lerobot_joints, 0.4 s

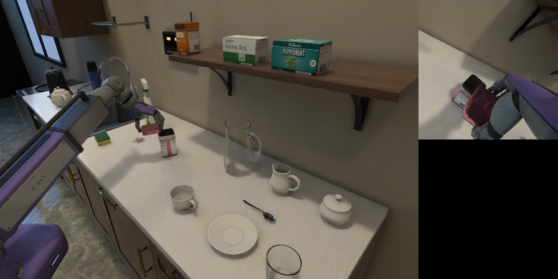R joints -70 111 146 -27 -85 45, 348 607 168, -1 0 -100, 93 37 -1, 76, tips 16 3 123, 21 94 122, 4 93 123, -13 91 119, -28 88 105. Torso joints 561. Camera 657 -359 619, -5 88 -47, 100 3 -5
{"j1.pos": -69.9, "j2.pos": 110.6, "j3.pos": 146.1, "j4.pos": -26.6, "j5.pos": -84.8, "j6.pos": 44.7, "grip.pos": 81, "thumb_x.pos": 15.6, "thumb_y.pos": 2.6, "thumb_z.pos": 122.7, "index_x.pos": 21.3, "index_y.pos": 93.6, "index_z.pos": 121.9, "middle_x.pos": 3.8, "middle_y.pos": 93.1, "middle_z.pos": 122.9, "ring_x.pos": -12.7, "ring_y.pos": 90.8, "ring_z.pos": 119.3, "little_x.pos": -28.1, "little_y.pos": 88.5, "little_z.pos": 104.5, "t1.pos": 560.8}

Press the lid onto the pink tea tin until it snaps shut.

{"j1.pos": -68.0, "j2.pos": 108.9, "j3.pos": 207.3, "j4.pos": -26.6, "j5.pos": -82.8, "j6.pos": 45.2, "grip.pos": 65, "thumb_x.pos": 15.7, "thumb_y.pos": 42.6, "thumb_z.pos": 114.7, "index_x.pos": 20.8, "index_y.pos": 72.3, "index_z.pos": 123.7, "middle_x.pos": 4.7, "middle_y.pos": 79.8, "middle_z.pos": 122.0, "ring_x.pos": -12.4, "ring_y.pos": 85.6, "ring_z.pos": 119.5, "little_x.pos": -28.1, "little_y.pos": 88.5, "little_z.pos": 104.7, "t1.pos": 560.8}
